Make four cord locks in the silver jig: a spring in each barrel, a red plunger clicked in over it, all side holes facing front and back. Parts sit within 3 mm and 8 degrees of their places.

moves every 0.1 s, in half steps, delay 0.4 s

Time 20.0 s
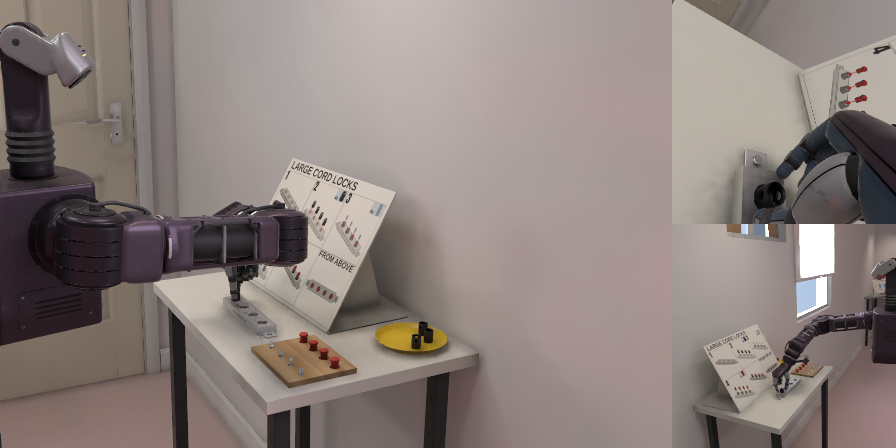C515 R450639628500600500503500600016t513519605i513560605m505536562r492534555l482533549e480585544

R566496398498522500500
R573498405498524502500
R579500411498526502500
R590500418498528500500e525492406
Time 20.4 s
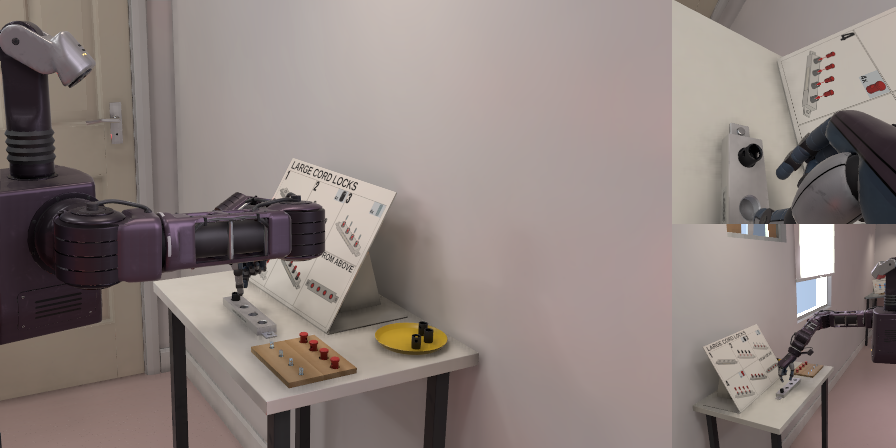C515 R457633613501600501514499599016t513519605i513559605m505536562r492534555l482533550e490581529

R597500431498530500500e519492411
R604500445500530500500e512490425
R611500458498532500500
R616500472498530498500
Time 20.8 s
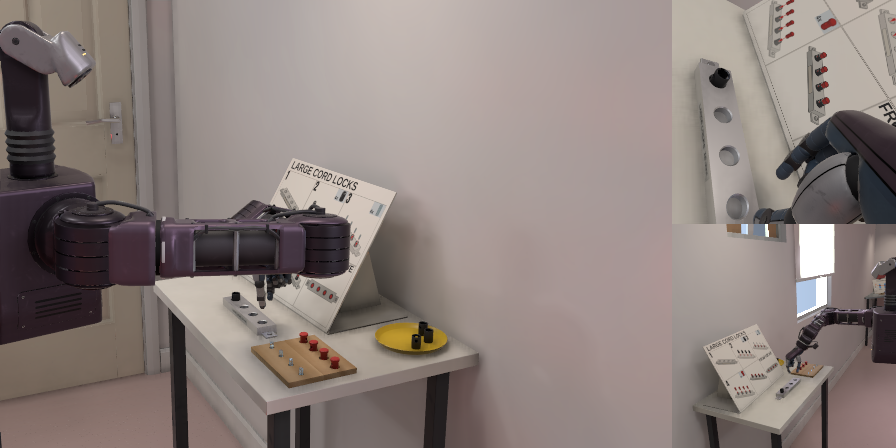C515 R473633594500600500530500595016t513519605i513559605m505536562r492534555l482533550e497581509

R617500488498530498500
R618500503500528498500
R617500515500526500500
R616500527500524500500
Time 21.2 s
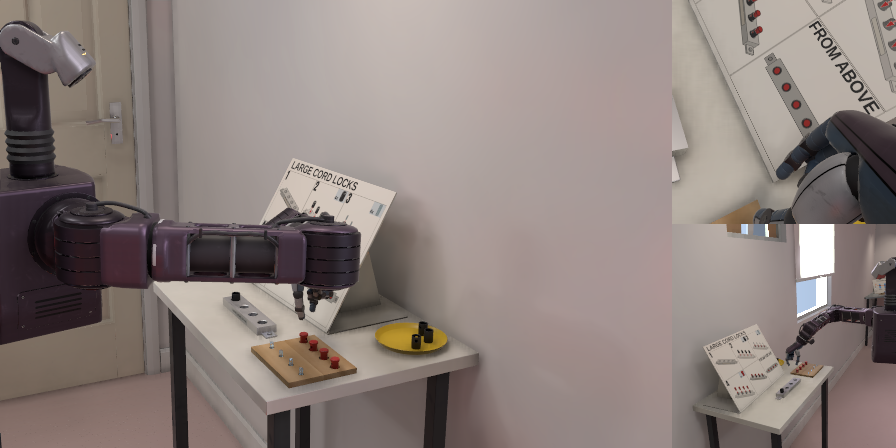C515 R495633584500600500550500587016t513519605i513559605m505536562r492534555l482533550e499580497

R614500536500522498500e492502560
R605504542500520498500e487504573
R595510543500516498500e480512585
R571516537500512496500
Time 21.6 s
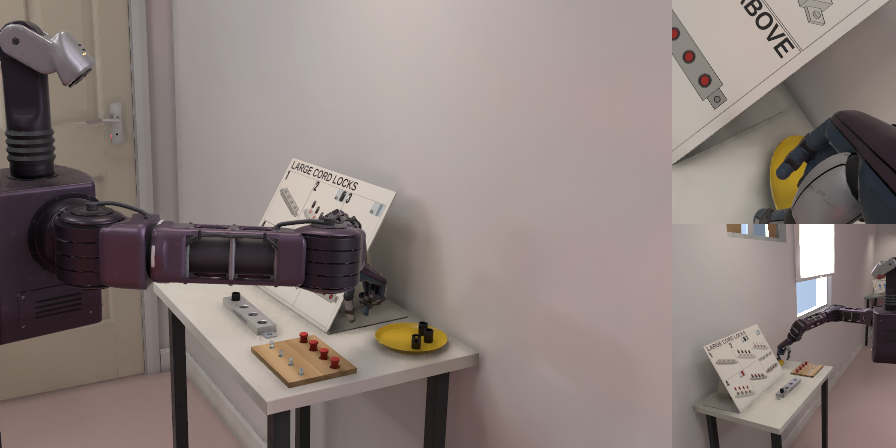C515 R519633584499600500565501576016t513519605i513559605m505536562r492534555l482533550e498581501

R542518525500510496500
R517518513
hold
hold
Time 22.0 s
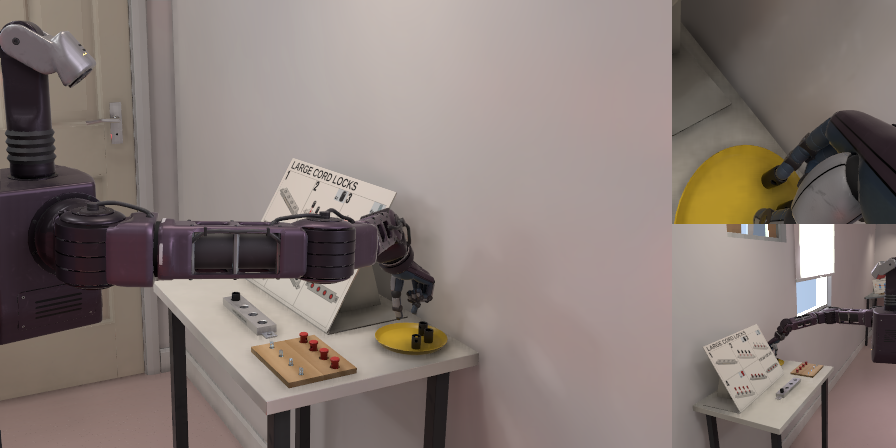C515 R540635592499600500574501567016t513519605i513559605m505536562r492534555l482533550e495583517

hold
R496504500
R496510502
R496516502500502500500
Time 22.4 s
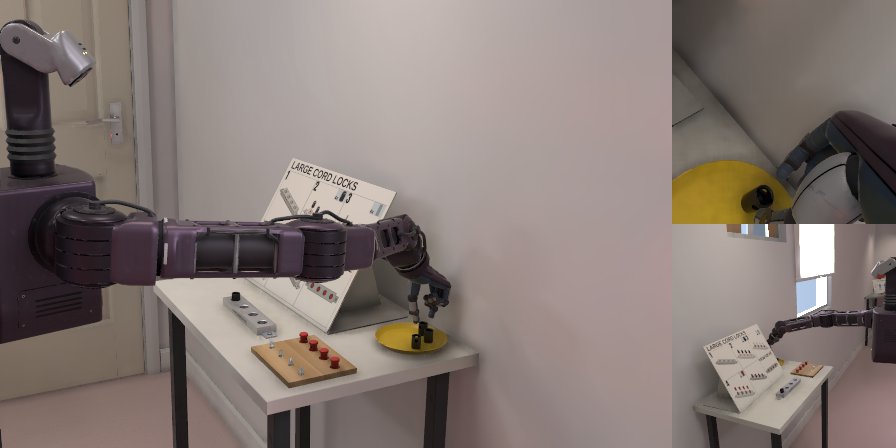C515 R544638594500600500576500565016t513519605i513559605m505536562r492534555l482533550e494584521

R498516502
R498514500
R498510500
hold
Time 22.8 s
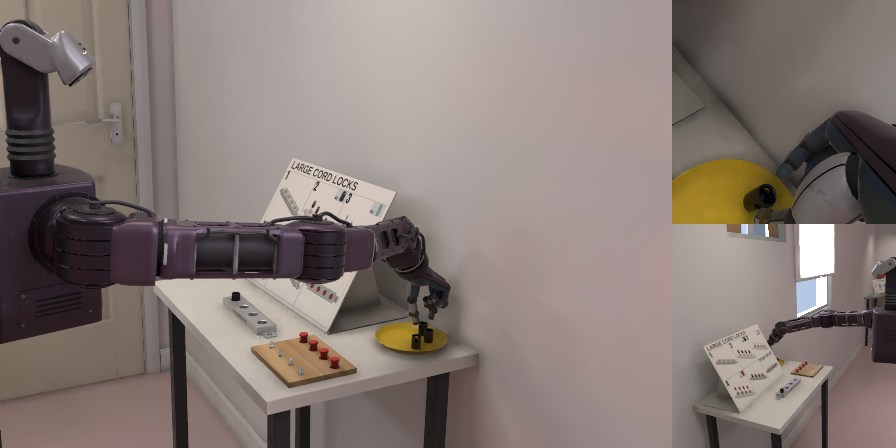C515 R544639594500600500576500564016t513519605i513559605m505536562r492534555l482533550e493585521

hold
hold
Rt500506500i500496500
hold
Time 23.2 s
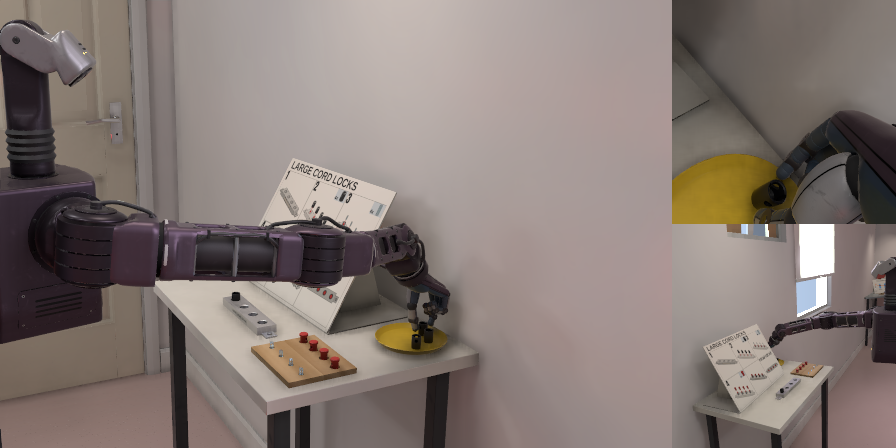C515 R544642594500600500577500564016t513519605i513559605m505536562r492534555l482533550e493587521

Rt500505500i500496500
Rt500505500i500496500
Rt500505500i500496500
Rt500505500i500495500
Rt500503499i500497499
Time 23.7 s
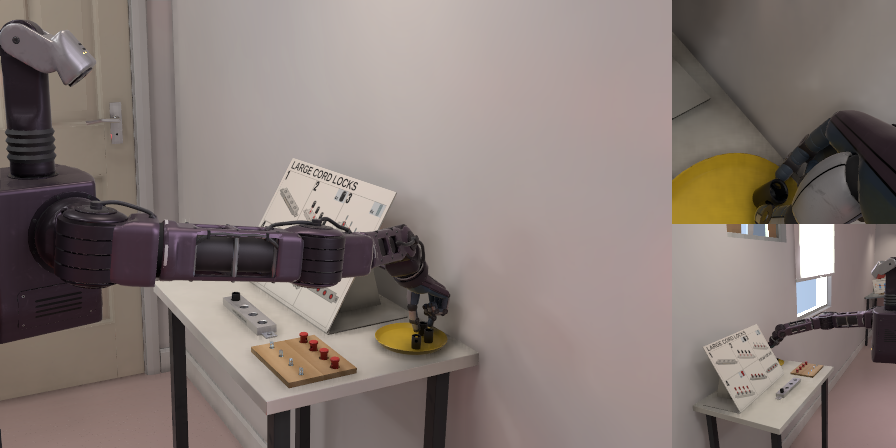C515 R544642594500600500577500564009t513524605i513556605m505537562r492534555l482533550e493587521

Rt500504498i501495498m500500498r500500498l500500499
R496494500t500507498i501493498m500500497l500500498
R496484500r500500497
R488466495m500500497l501501498
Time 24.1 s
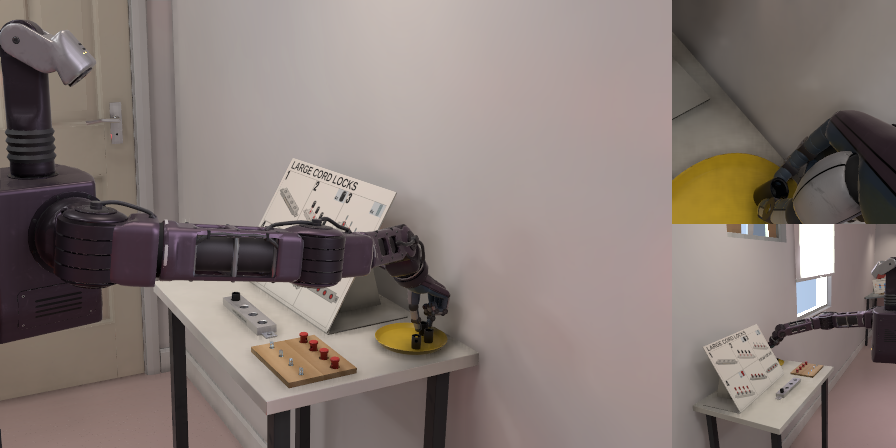C515 R544642594500600500577500564006t513527605i513554606m505537562r492534555l482533550e493587521

R473450486500502500500
R448446474500504500500
R421458462500504500500e521464425
R401476459500504500500e517468431
